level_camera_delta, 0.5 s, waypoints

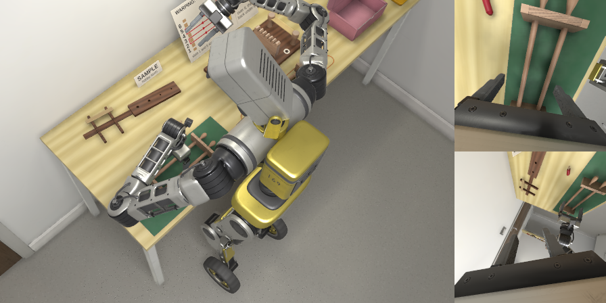R -32 1185 1033, -69 57 -44, 72 54 -44, 50. L -91 1484 735, -2 100 3, 70 3 -71, 100. Base. Camera 1557, 6 89 46, 100 -6 0

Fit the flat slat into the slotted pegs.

R500500500 L352452594514510512428 B500500500
